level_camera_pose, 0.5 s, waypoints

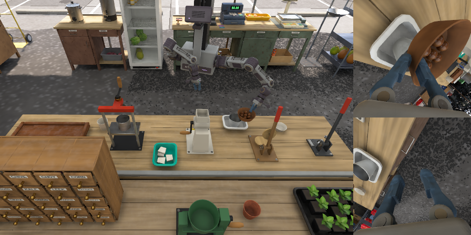R 187 1015 1435, 23 95 -21, -68 31 67, 26. L 609 1083 1229, -47 81 -34, -67 -58 -47, 4. Base. Camera 1247, 1 69 73, 100 -1 0
R547754609523595479432531567026 L652771557453581466433442453004 B500500500

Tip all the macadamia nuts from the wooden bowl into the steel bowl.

R547754608 L653770557453581465434441454000 B444459441
